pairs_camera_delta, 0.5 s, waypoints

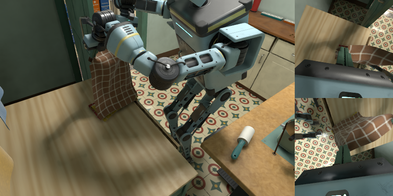R -119 -296 996, -15 85 50, -83 17 -53, 2. L -255 -203 898, -44 45 78, 71 -37 61, 1. Base. Camera 974, 4 -74 -68

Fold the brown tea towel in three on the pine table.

R: position x=-19 y=-4 z=+22 rotation rx=+0.9 ry=-0.5 rz=+1.2 grip=-2 | L: position x=-19 y=-3 z=+22 rotation rx=+0.0 ry=-0.1 rz=+0.0 grip=-1 | base forward=+0 left=+0 turn_left=+0.0
